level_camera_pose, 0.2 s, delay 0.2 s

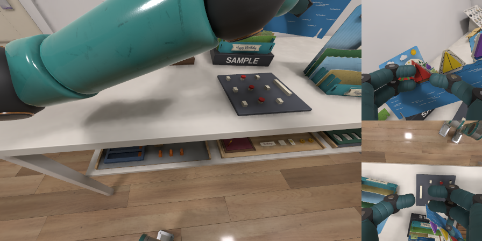R 307 -55 167, 0 100 0, -98 0 -18, 17, tips 0 -18 129, 12 16 131, -12 16 131. L 187 8 342, 58 0 81, 73 45 -52, 18, tips 0 19 130, 12 -16 130, -12 -16 131. Base. Head 18 50. Camera 219, 0 77 64, 100 0 0
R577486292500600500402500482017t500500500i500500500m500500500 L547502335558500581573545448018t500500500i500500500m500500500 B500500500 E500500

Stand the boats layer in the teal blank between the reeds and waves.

Rt500501501 L547502335558500582573545448003t500496498i500503499m500503499 B498485507
